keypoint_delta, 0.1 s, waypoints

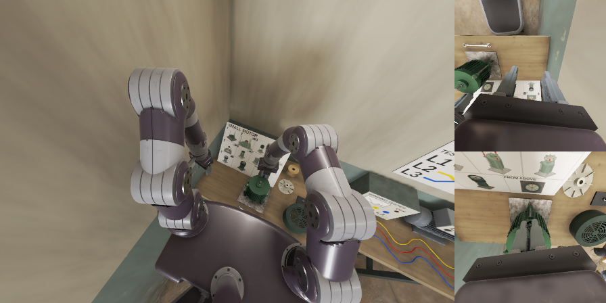R 203 758 369, 0 100 0, 97 0 -24, 10. L -113 650 345, 0 100 0, -78 0 62, 50. Base. Camera 948, 0 83 56, 100 0 0

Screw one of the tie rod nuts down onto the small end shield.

R500500500508500505493500493 L501500500499499501499500500 B501501500
